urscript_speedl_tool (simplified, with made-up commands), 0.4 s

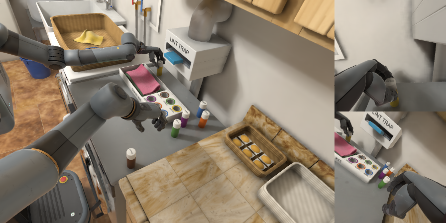R 3 522 466, 12 99 8, 84 -14 52, 34, tips 17 21 123, 26 72 125, 6 72 124, -15 72 121. L 37 594 1006, 52 84 -13, -56 23 -79, 26, tips 17 -25 123, 25 -69 125, 6 -68 125, -14 -63 121. Base. Camera 668, 9 69 72, 99 -13 0

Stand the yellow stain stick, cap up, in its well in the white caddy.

right: speedl(in_tool([0.000, 0.000, 0.000, 0.00, 0.00, 0.00]), a=5)
right: rq_move(165)
right: set_thumb([0.000, 0.000, 0.000])
right: set_index([0.000, 0.000, 0.000])
right: set_middle([0.000, 0.000, 0.000])
right: set_ring([0.000, 0.000, 0.000])
left: speedl(in_tool([0.034, -0.016, -0.059, 0.00, 0.00, 0.00]), a=5)
left: rq_move(225)
left: set_thumb([0.000, -0.003, 0.000])
left: set_index([-0.001, 0.002, 0.000])
left: set_middle([0.000, 0.005, 0.000])
left: set_ring([0.001, 0.006, 0.000])
set_base([0.000, 0.000, 0.000])
